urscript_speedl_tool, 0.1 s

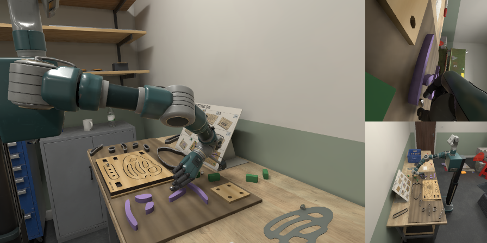R -49 388 766, -77 64 6, -8 0 -100, 11, tips 15 28 124, 15 65 125, 7 44 74, -10 41 66, -21 39 59. Base. Camera 416, -1 19 98, 100 5 0

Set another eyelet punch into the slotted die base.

speedl(in_tool([0.011, 0.000, 0.011, 0.00, 0.00, 0.00]), a=5)
rq_move(225)
set_thumb([0.000, 0.000, 0.000])
set_index([0.000, 0.000, 0.000])
set_middle([0.000, 0.000, 0.000])
set_ring([0.000, 0.000, 0.000])
set_little([0.000, 0.000, 0.000])
set_base([0.000, 0.000, 0.00])
